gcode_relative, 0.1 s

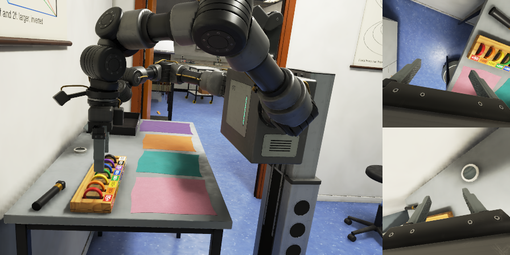R 658 -254 108, 56 33 -76, -22 -82 -52, 72. L 560 326 213, 0 0 -100, 0 -100 0, 110. Base. Camera 499 1008 464, -19 -95 -25, -98 18 9

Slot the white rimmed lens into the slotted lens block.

T1 G91 G1 X3.5 Y-5.6 Z-1.9 A-3.0 B-1.5 C1.5 S72.6
